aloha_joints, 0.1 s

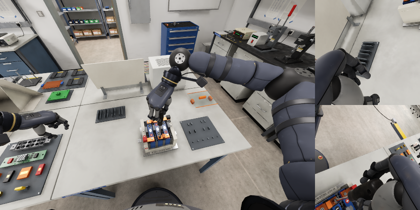R joints 93 32 -87 102 125 -77 -64, 406 -31 304, 1 -1 -100, -66 75 -1, 26, tips 14 25 124, 24 65 126, 6 68 125, -10 40 62, -21 39 56. L joints 110 105 -112 122 97 -56 -21, 390 402 242, 0 0 -100, -82 57 0, 19, tips 15 -23 125, 16 -70 125, 6 -43 74, -10 -40 66, -21 -39 59. Torso joints 864. Base. Camera 130 -2 674, 67 -4 -74, -5 -100 0
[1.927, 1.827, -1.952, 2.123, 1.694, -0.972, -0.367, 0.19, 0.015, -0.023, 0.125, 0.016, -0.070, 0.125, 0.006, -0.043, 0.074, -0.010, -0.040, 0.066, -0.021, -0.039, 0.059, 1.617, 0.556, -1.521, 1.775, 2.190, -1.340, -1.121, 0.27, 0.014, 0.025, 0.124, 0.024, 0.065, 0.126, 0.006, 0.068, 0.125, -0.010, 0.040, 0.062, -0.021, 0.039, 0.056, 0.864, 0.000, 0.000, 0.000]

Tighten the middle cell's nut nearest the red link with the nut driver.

[1.927, 1.827, -1.954, 2.118, 1.697, -0.970, -0.373, 0.19, 0.016, -0.023, 0.125, 0.015, -0.070, 0.125, 0.006, -0.044, 0.074, -0.010, -0.040, 0.066, -0.021, -0.039, 0.059, 1.670, 0.678, -1.581, 1.952, 2.038, -1.060, -0.663, 0.08, 0.017, 0.043, 0.119, 0.022, 0.056, 0.123, 0.005, 0.061, 0.122, -0.010, 0.040, 0.059, -0.020, 0.039, 0.054, 0.864, 0.000, 0.000, 0.000]
